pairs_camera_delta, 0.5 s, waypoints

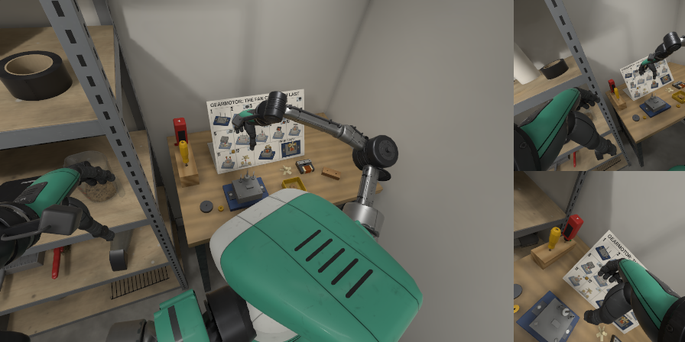R -39 -111 843, -11 63 77, -51 -70 50, 75, tips 15 2 124, 21 92 125, 4 92 125, -12 92 122, -28 93 108. L -257 58 425, 17 37 92, 26 88 -40, 90, tips 15 6 125, 21 -99 125, 4 -100 125, -12 -100 122, -28 -99 105. Base. Camera 850, 11 -62 -77

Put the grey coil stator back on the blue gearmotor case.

R: position x=+0 y=+0 z=+0 grip=-1 thumb thumb_x=+0 thumb_y=+0 thumb_z=+0 index index_x=+0 index_y=+1 index_z=+1 ring ring_x=+0 ring_y=+0 ring_z=+0 little little_x=+0 little_y=+0 little_z=+0 | L: position x=+0 y=+0 z=+0 grip=+1 thumb thumb_x=+0 thumb_y=+0 thumb_z=+0 index index_x=+0 index_y=+0 index_z=+0 middle middle_x=+0 middle_y=-1 middle_z=+0 ring ring_x=+0 ring_y=+1 ring_z=+0 little little_x=+0 little_y=-1 little_z=+0 | base forward=-33 left=-4 turn_left=-12.8
